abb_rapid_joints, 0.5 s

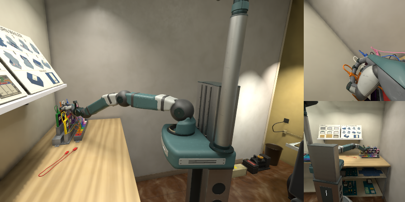R joints 29 80 39 -29 85, 864 -408 207, 99 13 -5, 14 -99 7, 0, tips 21 35 106, 24 56 108, 7 45 63. Torso joints 650. Base. Camera 251 696 501, -6 -98 -20, -100 6 3
MoveAbsJ [29.1,80.0,39.0,-28.7,85.0], vmax, fine, tool0;
g_MoveTo 0.1;
Set_thumb [20.8,35.5,105.6];
Set_index [24.0,56.5,108.2];
Set_middle [6.8,44.6,63.1];
Set_torso [649.6];
Set_base [0.0,0.0,0.0];

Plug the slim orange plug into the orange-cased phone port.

MoveAbsJ [29.2,81.6,37.0,-27.9,84.6], vmax, fine, tool0;
Set_thumb [19.2,47.1,100.2];
Set_index [21.2,44.7,100.8];
Set_middle [6.7,44.7,63.5];
